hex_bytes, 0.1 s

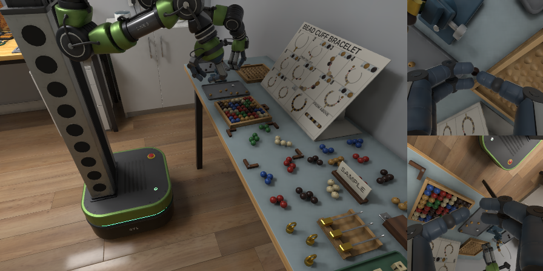R 9 346 710, -7 96 25, -86 -19 48, 13, tips 0 -16 129, 12 14 130, -12 14 130. L 161 460 1056, -2 99 -15, 60 13 79, 2, tips 0 10 129, 12 -10 131, -12 -8 130. Base. Camera 1308, 0 63 77, 100 0 0

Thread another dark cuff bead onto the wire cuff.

800800800800800800E598008008008008008008008008007EF7E774589E75A81EFFE800800800800800800800800800800800800
